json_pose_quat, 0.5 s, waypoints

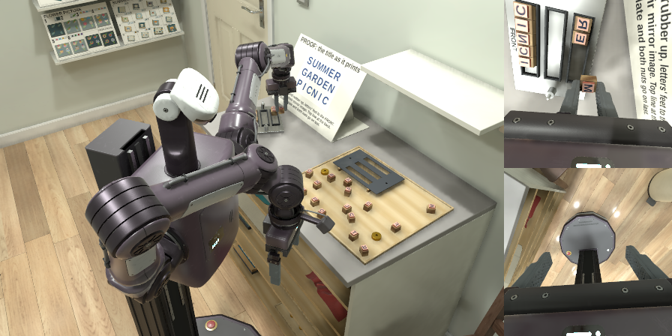R 306 -29 229, 0 0 -100, 0 -100 0, 110. L -18 815 80, 1 0 -100, 84 54 0, 23. Base. Camera 531 -653 1004, -34 71 -62, 92 39 -4
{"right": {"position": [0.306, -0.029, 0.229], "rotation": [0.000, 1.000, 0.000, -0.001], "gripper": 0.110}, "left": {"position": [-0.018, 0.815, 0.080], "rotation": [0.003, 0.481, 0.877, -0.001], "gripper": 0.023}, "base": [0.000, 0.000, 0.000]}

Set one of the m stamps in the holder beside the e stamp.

{"right": {"position": [0.306, -0.030, 0.229]}, "left": {"position": [-0.055, 0.839, 0.077], "rotation": [0.002, 0.526, 0.850, 0.000], "gripper": 0.015}}
